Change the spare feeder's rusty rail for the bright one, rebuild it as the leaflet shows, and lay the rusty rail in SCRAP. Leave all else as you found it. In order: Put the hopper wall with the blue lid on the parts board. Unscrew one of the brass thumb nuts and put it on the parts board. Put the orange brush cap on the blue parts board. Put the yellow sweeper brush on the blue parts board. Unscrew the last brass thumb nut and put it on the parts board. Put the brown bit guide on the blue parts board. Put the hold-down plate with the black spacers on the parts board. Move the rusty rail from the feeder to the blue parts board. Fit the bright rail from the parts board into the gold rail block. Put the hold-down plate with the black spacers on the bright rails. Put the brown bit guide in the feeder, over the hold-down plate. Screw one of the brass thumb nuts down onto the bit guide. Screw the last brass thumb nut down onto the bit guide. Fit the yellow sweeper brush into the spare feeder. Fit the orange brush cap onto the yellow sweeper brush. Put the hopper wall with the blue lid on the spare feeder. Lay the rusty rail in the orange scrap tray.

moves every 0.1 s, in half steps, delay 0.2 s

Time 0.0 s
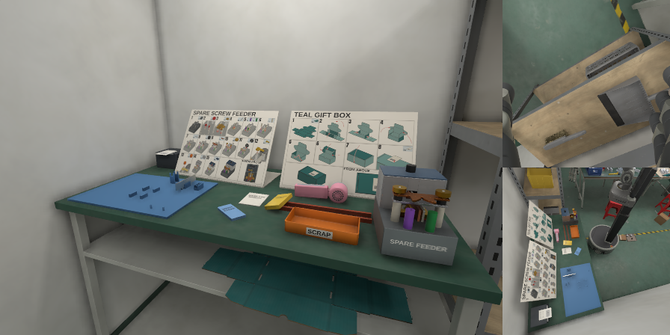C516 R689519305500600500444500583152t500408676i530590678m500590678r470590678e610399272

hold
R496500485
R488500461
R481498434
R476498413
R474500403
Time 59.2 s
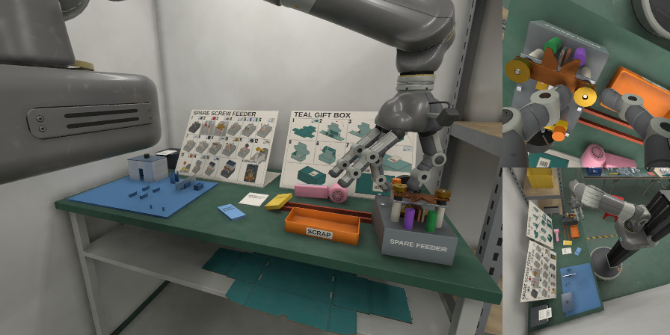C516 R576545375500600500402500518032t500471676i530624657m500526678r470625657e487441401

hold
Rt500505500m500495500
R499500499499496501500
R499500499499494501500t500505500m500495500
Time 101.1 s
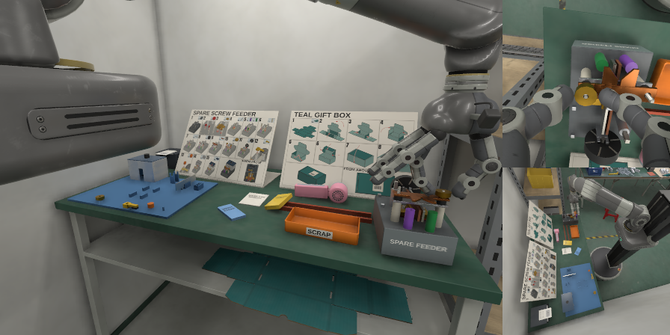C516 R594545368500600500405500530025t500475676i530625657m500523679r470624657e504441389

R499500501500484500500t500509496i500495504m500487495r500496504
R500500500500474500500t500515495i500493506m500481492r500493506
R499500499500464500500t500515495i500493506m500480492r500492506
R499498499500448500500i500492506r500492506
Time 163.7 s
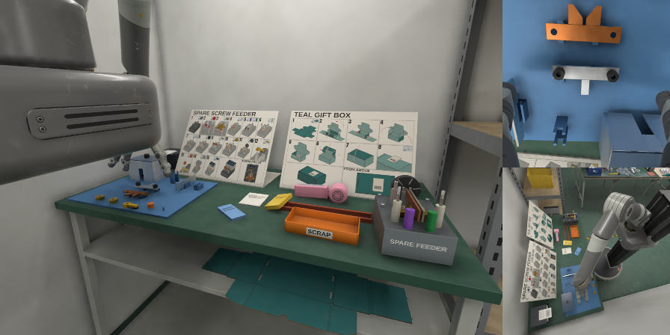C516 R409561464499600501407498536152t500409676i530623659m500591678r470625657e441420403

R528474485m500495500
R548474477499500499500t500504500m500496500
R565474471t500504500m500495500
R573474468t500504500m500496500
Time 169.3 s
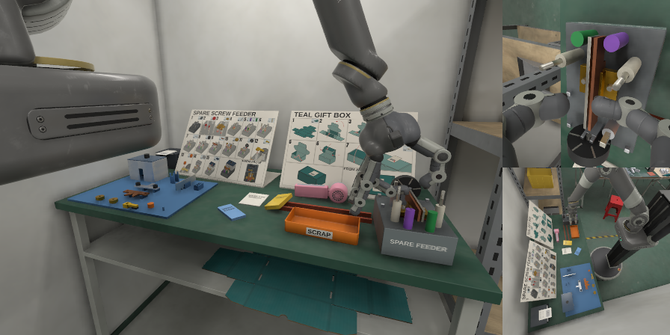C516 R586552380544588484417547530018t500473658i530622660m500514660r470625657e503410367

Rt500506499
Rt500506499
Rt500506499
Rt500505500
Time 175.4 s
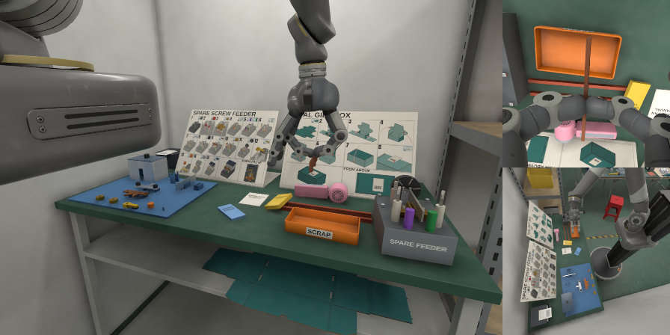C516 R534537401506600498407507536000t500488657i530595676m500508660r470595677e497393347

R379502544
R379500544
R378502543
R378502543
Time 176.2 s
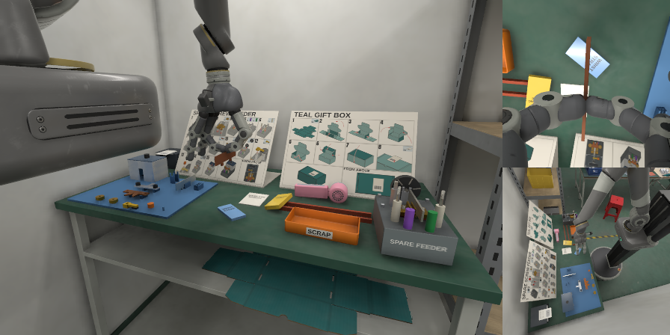C516 R480538421506600498407507536000t500488657i530595676m500508660r470595677e475389364

R409568534
R416582530
R427584527
R448578519
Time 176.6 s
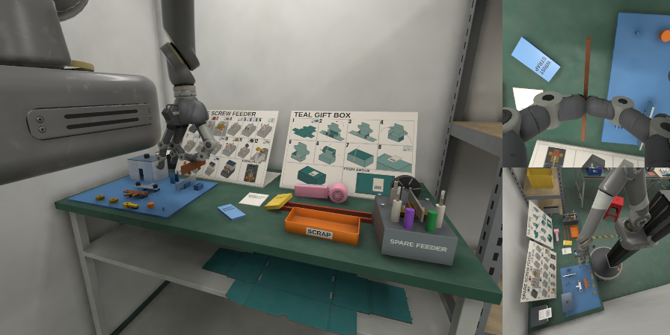C516 R457549430506600497407507536000t500488657i530595676m500508660r470595677e467397380

R472568512
R490554504
R500540500
R501528499
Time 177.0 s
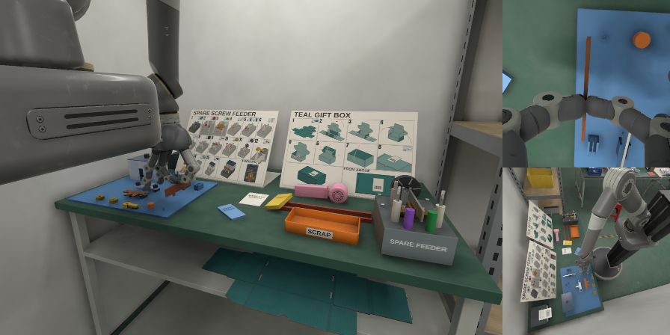C516 R444568435506600497407506536000t500488657i530595676m500508660r470595677e458411396

R503516500
R501506501
R500500500
hold
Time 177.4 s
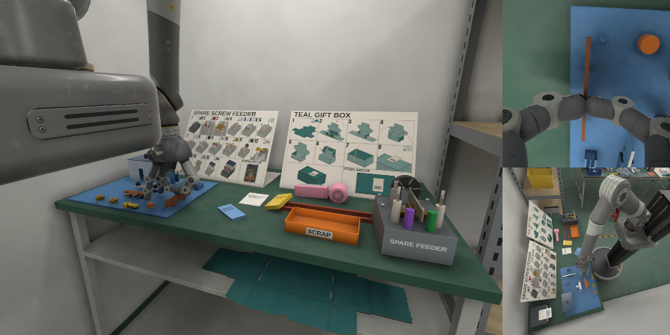C516 R444573435506600498407506536000t500488657i530595676m500508660r470595677e457414398

hold
R500500500t500507496m500489494
Rt500501499m500498499
Rt500499500m500501500
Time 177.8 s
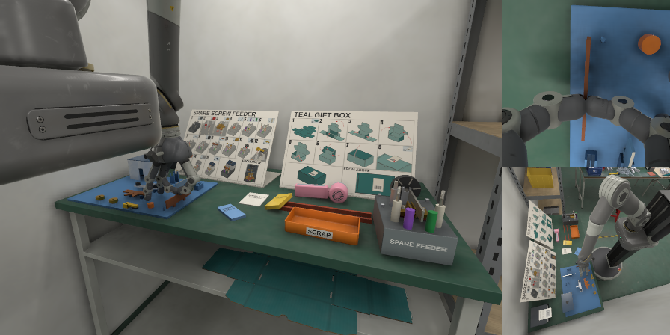C516 R444573435506600498407506536000t500488657i530595676m500508660r470595677e457414398

Rt500497500m500503500
Rt500492500i500513493m500509500r500514493
Ri500517491r500517491
Ri500521487r500521487
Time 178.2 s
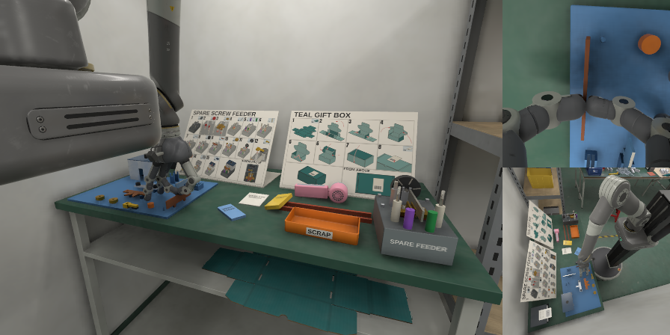C516 R444573435506600498407506536003t500485657i530597675m500511660r470597676e457414398

Ri500516489r500517487
Ri500512490r500512491
Rt500500501i500509493r500508493
Rr500505496
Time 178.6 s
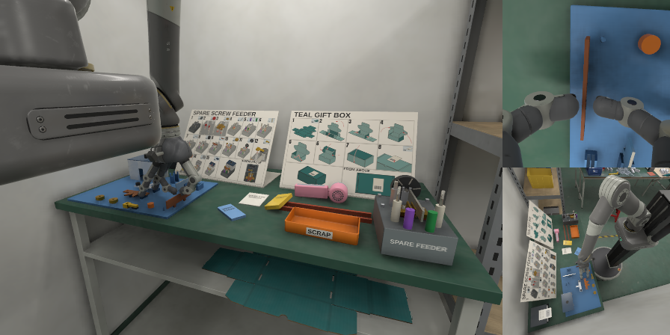C516 R444573435506600498407506536014t500480657i530619662m500517660r470620661e457414398

hold
R501492501r500504496
R500472503r500502498
R499462518
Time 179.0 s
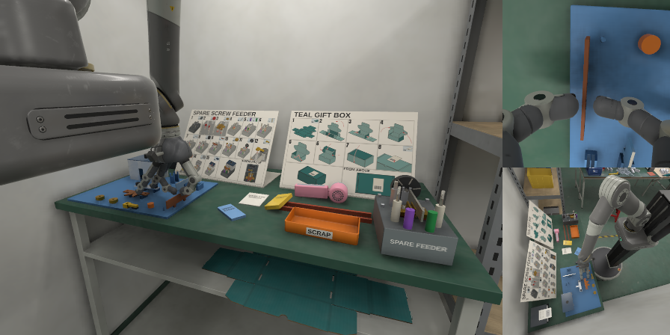C516 R444573435506600498407506536014t500480658i530624657m500517660r470624658e457414398

R495474551500500503500r500503497
R491486584r500503497
R492488598501500504500
R490486599503500506500
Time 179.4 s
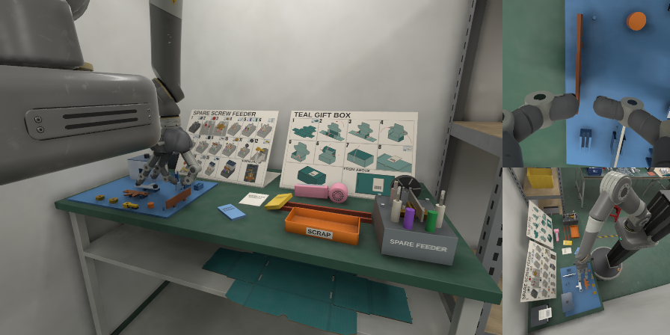C516 R443567445504600498407505535014t500480658i530624657m500517660r470623659e461414397

R490488594
R491498581501502504500
R493512562
R496518538503500503500
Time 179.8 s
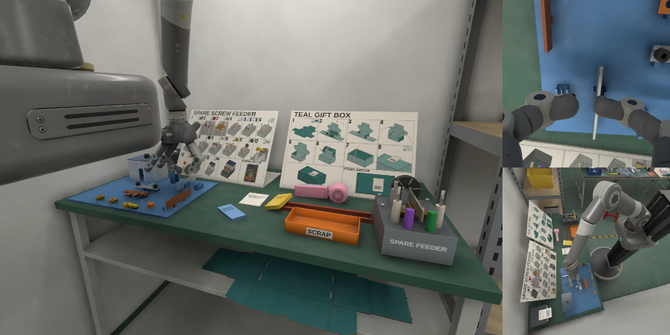C516 R441564464501600499407502536014t500480658i530624657m500517660r470622659e463421401

R499512516
hold
hold
hold
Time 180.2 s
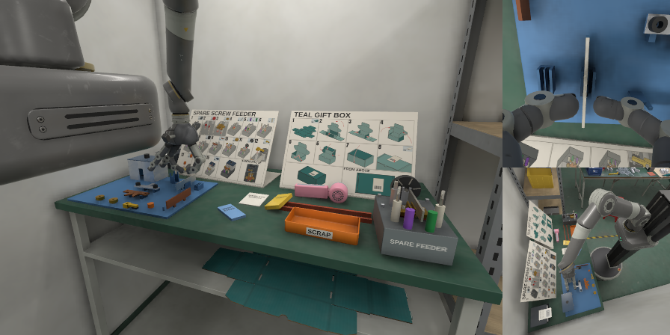C516 R441567471500600500407500536014t500480658i530624657m500517660r470622659e463428405

hold
R500514500
R499528501
R499530501
R500522500
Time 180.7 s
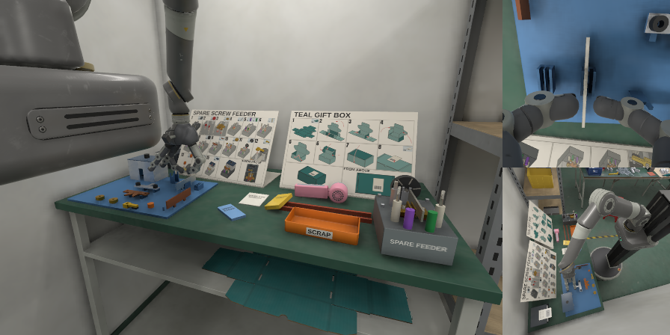C516 R441569471500600500407500536014t500480658i530624657m500517660r470622659e463430406

R501510499
hold
R500500500
hold
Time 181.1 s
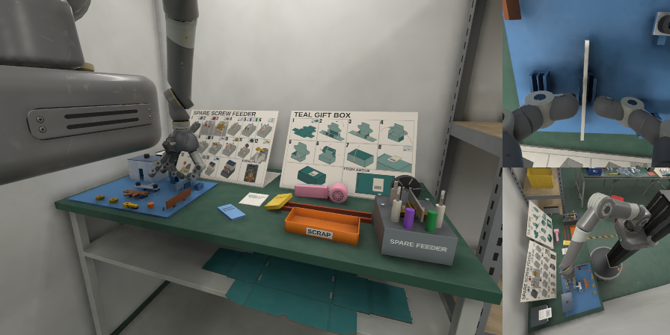C516 R441573471500600500407500536014t500480658i530624657m500517660r470622659e463432407

Rt500504500m500496500r500502498
Rt500505500m500495500
Rt500505500
Rt500504500m500495500r500503497
Rt500504500m500495500
Rt500504500m500495500
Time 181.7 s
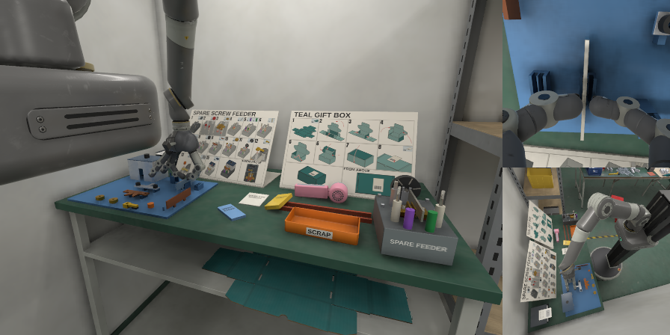C516 R441573471500600500407500536005t500485658i530624657m500513660r470621660e463432407

Rt500504500m500496500
Rt500500499m500499499
Rt500501498i500498501m500497498r500502498
Rt500502498i500496504m500496498r500499500
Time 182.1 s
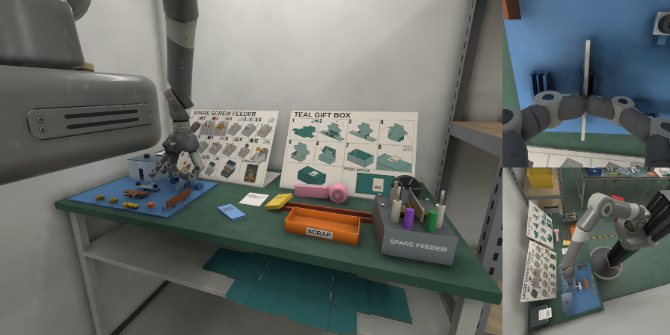C516 R441573471500600500407500536000t500488658i530624657m500509660r470621661e463432407

Ri500494505r500498501
Rt500504498i500492506m500494497
Rt500508496i500493505m500488493r500501499
Rt500512493i500492506m500482488r500501500
Ri500492505r500498501
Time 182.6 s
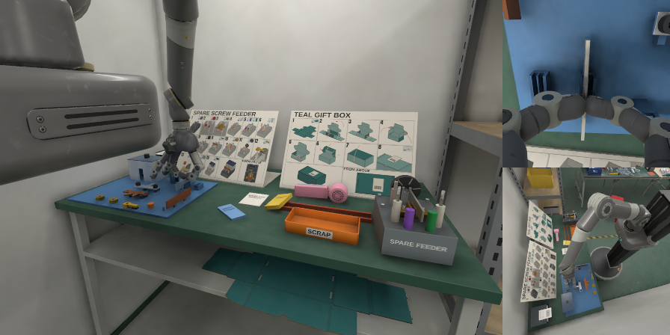C516 R441573471500600500407500536000t500488658i530615664m500508660r470613667e463432407

Ri500492505r500497502
Ri500492505r500494504
Ri500492505m500481488r500492505
Ri500492505r500494504
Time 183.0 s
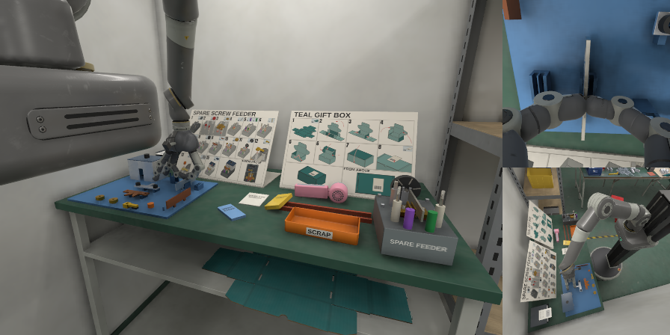C516 R441573471500600500407500536000t500488658i530607670m500508660r470610668e463432407

Ri500492504r500495503
R500500500
R500490500
R500476500i500497501r500498501
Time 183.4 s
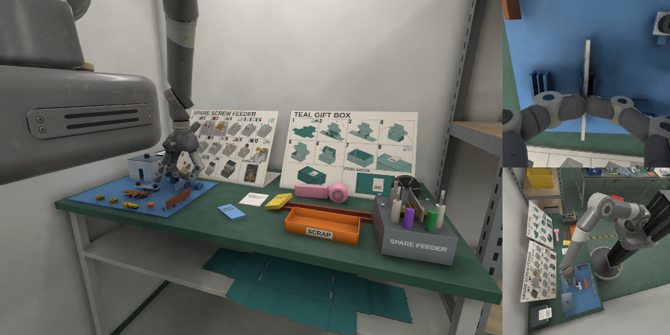C516 R441573471500600500407500536000t500488658i530598675m500508660r470604672e463432407

R500460500
R501450499
R507440496
R515430490t500513492r500498501e517454471
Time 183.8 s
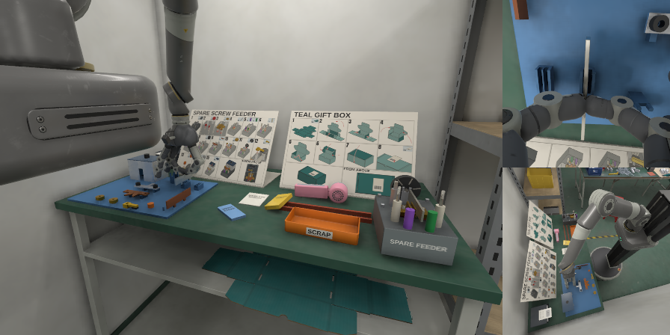C516 R441565471500600500407500536000t500488658i530595676m500508660r470602674e463426404

R535428478e529448461
R559434465
R570440456
R574444452
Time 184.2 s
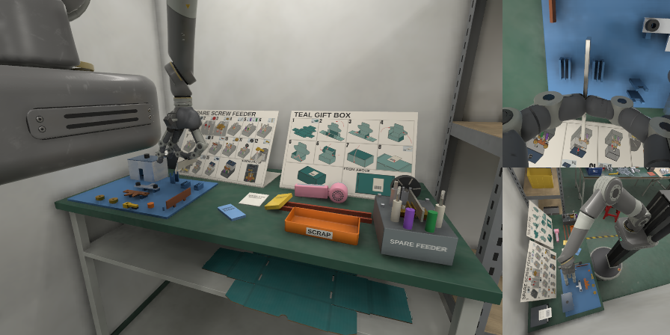C516 R446552468500600501407500536000t500488659i530594676m500508660r470601674e466418398

R577452449
R581462448497500500500
R584474445
R584484442497500500500
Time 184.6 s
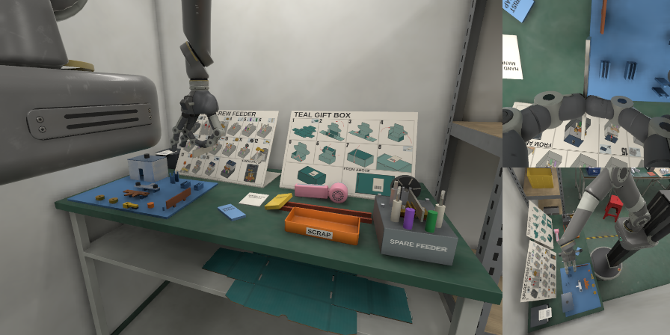C516 R465539455500600501407500536000t500488659i530594676m500508660r470600674e477403382

R584492439497500500500
R584496439494500500500
R587498439
R587498439497500500500
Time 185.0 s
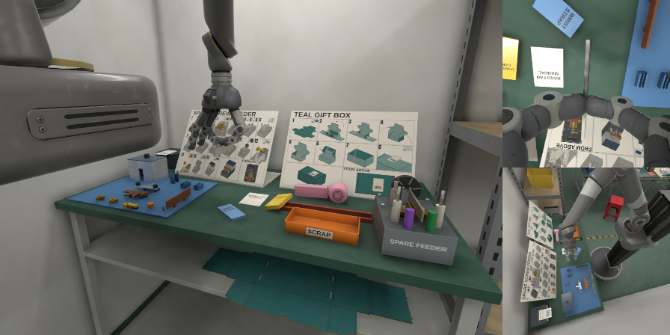C516 R484537441499600499407500535000t500488659i530594676m500508660r470600674e484399372

R587496439497500500500
R585498438496500501500
R585498438
R585498438497500500500
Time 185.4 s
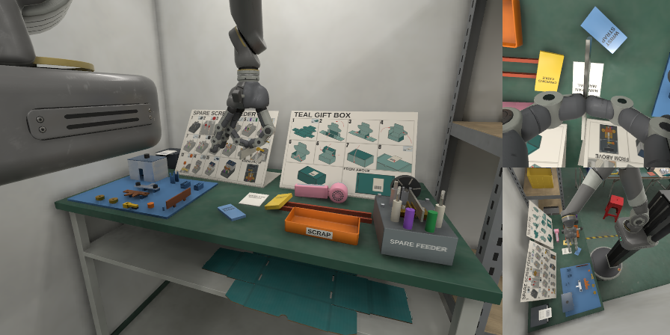C516 R503537427499600497406500535000t500488659i530594676m500508660r470600674e491397362

R585496438497500500500
R587496439497500500500
R587498439497500500500
R585498438497500500500
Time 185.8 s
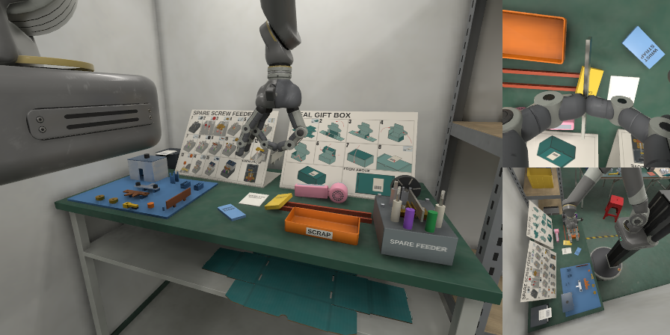C516 R520536415498600495406500535000t500488659i530594676m500508660r470600674e496396355

R587496439497498500500
R585496438496498501500e532512464
R587498439e533514466
R587498439497500500500e529514470
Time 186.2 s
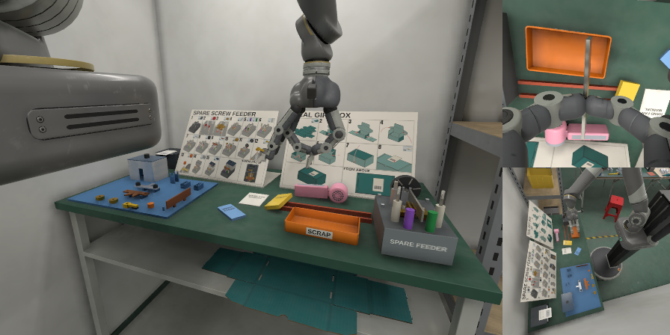C516 R539535401497600493406500534000t500488659i530594676m500508660r470600674e502397347

R585498441497500497500e525516474
R587498445496500496500e524518478
R591496455496500490500
R594498466496500487500
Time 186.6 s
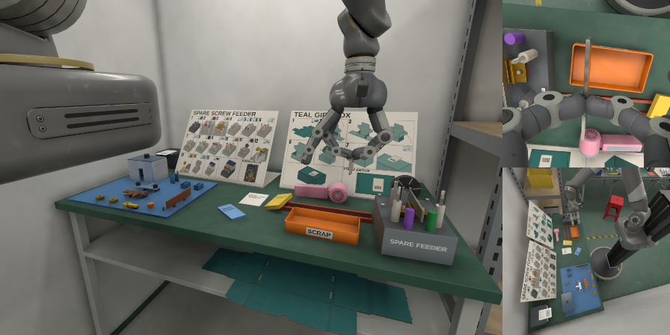C516 R560535386498600491406501534000t500488659i530594676m500508660r470600674e510402338

R584500476496500485500
R572502483494500480500
R545510494493502479500
R518520501490502479500
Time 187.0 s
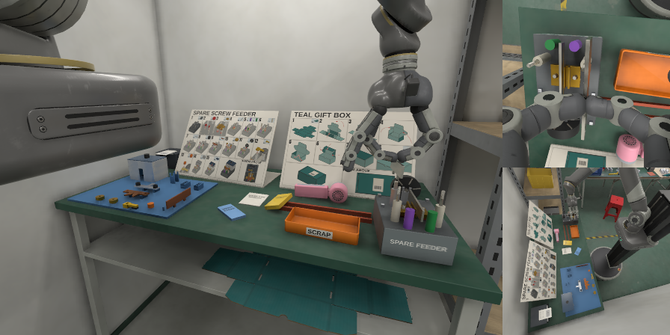C516 R578535380506599488406510533000t500488659i530594676m500508660r470600674e514405338

R500532506488502478500
R492536506487502476500
R490536507487500476500
R490534507487500476500
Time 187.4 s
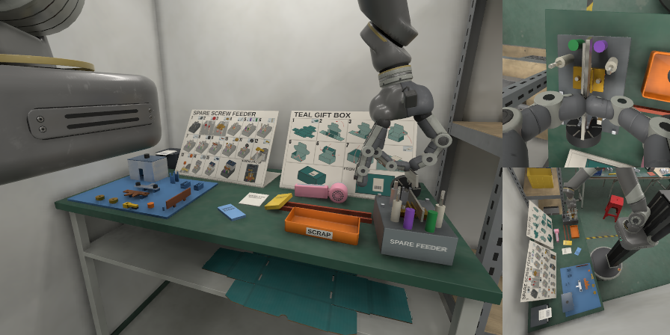C516 R582542379523595479410529533000t500488659i530594676m500508660r470600674e512407349

R492530506488500480500
R492522506491500486500
R494512503
hold
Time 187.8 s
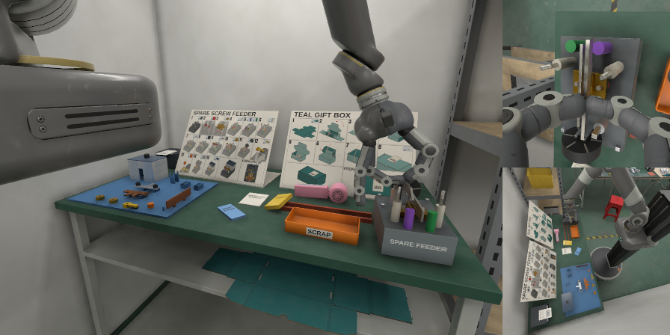C516 R581547380535589471415543530000t500488659i530594676m500508660r470600674e508409359

R499498501499500499500
hold
hold
R503512497487500482500e488518538
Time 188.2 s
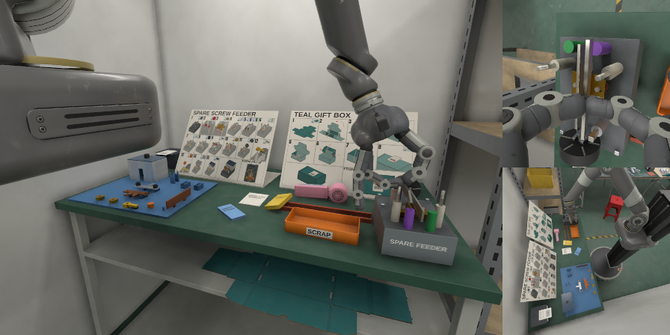C516 R581548380537588470416546530000t500488659i530594676m500508660r470600674e507410362

R506522494477500466500e473538580
R503520503483498475500
R503510503
Rt500514490m500482489r500499500
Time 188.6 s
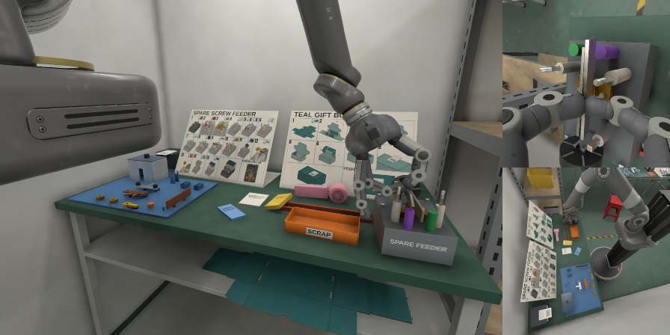C516 R582551380550577461424561524000t500488659i530594676m500507660r470600674e504416373

hold
R497504503
R496504501r500497501
R497502500
